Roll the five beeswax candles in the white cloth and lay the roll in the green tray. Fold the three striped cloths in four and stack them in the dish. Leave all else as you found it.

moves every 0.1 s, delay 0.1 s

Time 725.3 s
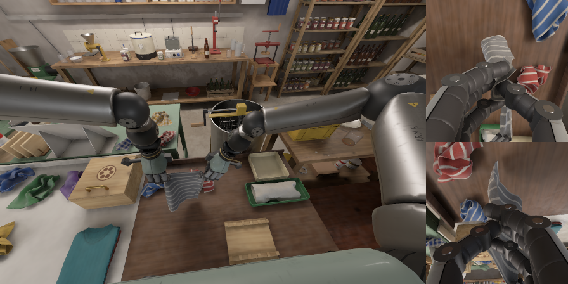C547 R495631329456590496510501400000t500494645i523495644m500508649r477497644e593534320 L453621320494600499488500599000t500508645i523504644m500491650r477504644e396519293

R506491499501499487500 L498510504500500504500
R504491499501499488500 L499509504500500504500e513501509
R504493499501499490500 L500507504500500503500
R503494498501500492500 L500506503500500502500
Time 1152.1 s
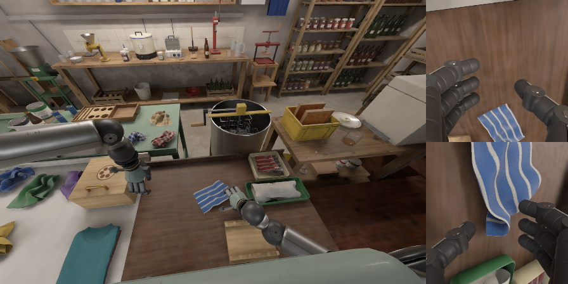C547 R525676325479581555471441575049t500466645i523533647m500533647r477533646e609624239 L426646327500600500506500600040t500530645i523472647m500472647r477472647e375549282

R496490498497495499500
R496490498497495499500e488507495
R496491498497495499500
R497493499498496499500
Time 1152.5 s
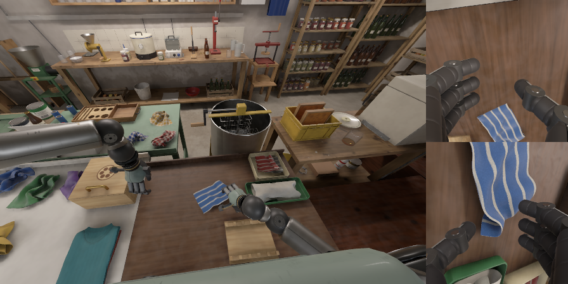C547 R523672325476583550464445575049t500466645i523533647m500533647r477533646e605627236 L426647327500600500506500600040t500530645i523472647m500472647r477472647e375549282

R498495498498497499500
R499496498
R500498498499499500500
R500499499
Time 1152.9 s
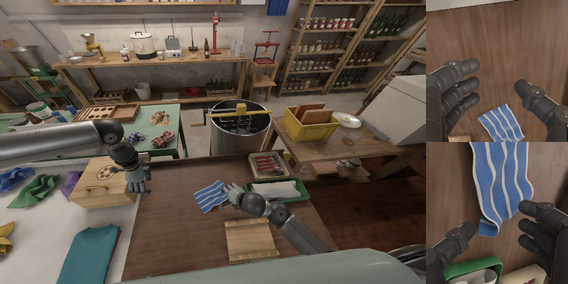C547 R523671324476585548462447575049t500466645i523533647m500533647r477533646e599630234 L426647327500600500506500600040t500530645i523472647m500472647r477472647e375549282

hold
hold
hold
R498499500500498499500
R496498500499495498500e479510502
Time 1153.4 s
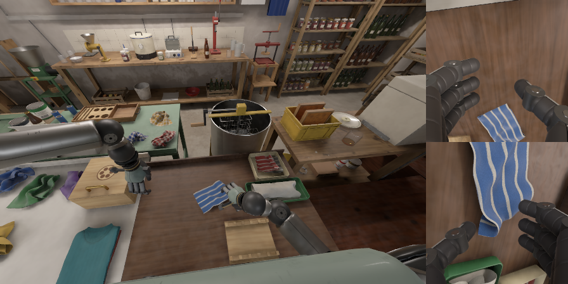C547 R523671324476585547461447575049t500466645i523533647m500533647r477533646e597631233 L426647327500600500506500600040t500530645i523472647m500472647r477472647e375549282

R495497501498492497500e457517501
R493497501497490497500e442519506 L500499499
R492498501497490497500e458512519
R495499500498492497500e481505530
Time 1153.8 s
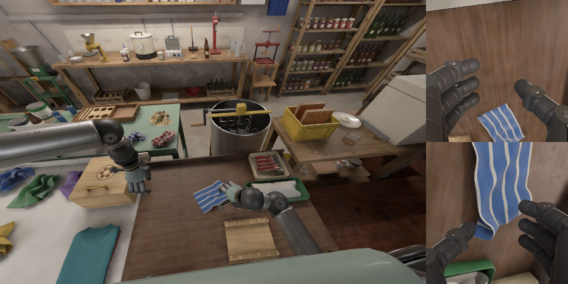C547 R520670325473587541450451571049t500466645i523533647m500533647r477533646e579637237 L426646327500600500506500600040t500530645i523472647m500472647r477472647e375549282

R492495504500493498500e511497546
R488493505500492499500e546481569
R500502498497493498500e566461577
R507506495494492495500e547460570
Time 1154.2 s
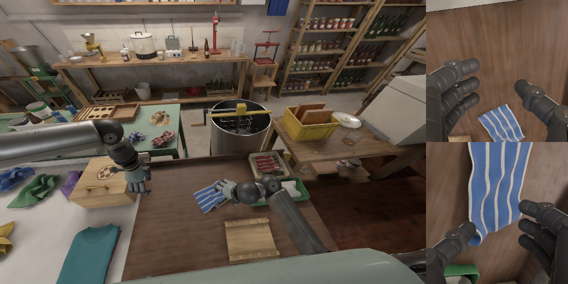C547 R515667326472588538440453565049t500466645i523533647m500533647r477533646e595629262 L426646327501600500506500600040t500530645i523472647m500472647r477472647e375549282

R500502497494488494500e522463566
R492498500494485495500e509463563
R491497501494484495500e502464555
R491497502494484494500e495466549
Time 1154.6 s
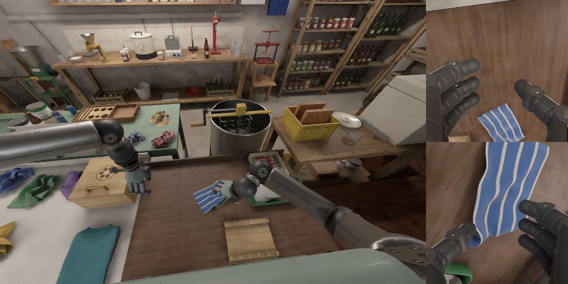C547 R514668325474593525426464556050t500466645i523533647m500533647r477533646e601613288 L426646326500600500506500600040t500530645i523472647m500472647r477472647e375549281

R491497502494484494500e489469543
R491497501495484495500e487473536
R491497501496484495500e485476530
R490498502497483495500e481479526
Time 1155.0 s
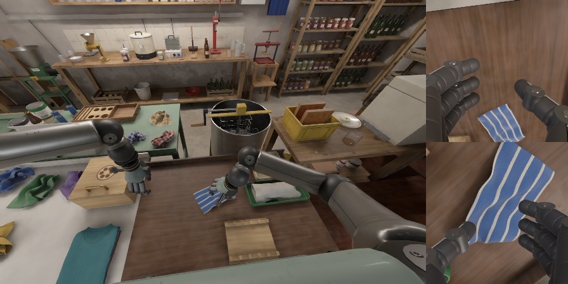C547 R510667326478597512411475538050t500466645i523533647m500533647r477533646e595601304 L426646326500600500506500600040t500530645i523472647m500472647r477472647e375549281

R489500502498483495500e480483522
R489501501498484495500e480484520
R489502501499484496500e480484518
R489503502500483496500e480484517
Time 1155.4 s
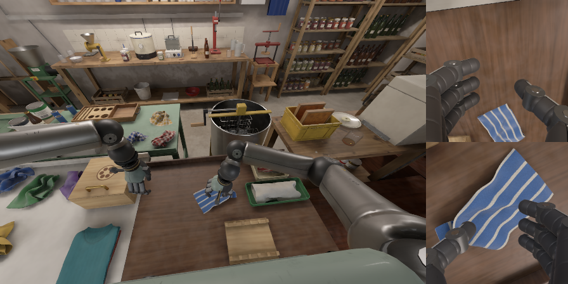C547 R505668326483599504403483515050t500466645i523533647m500533647r477533646e587594313 L426647326500600500506500600040t500530645i523472647m500472647r477472647e375549281

R489503501500483496500e479484516
R489503501501483496500e478483515
R489504502501483496500e477483514
R489504502500484496500e476483513
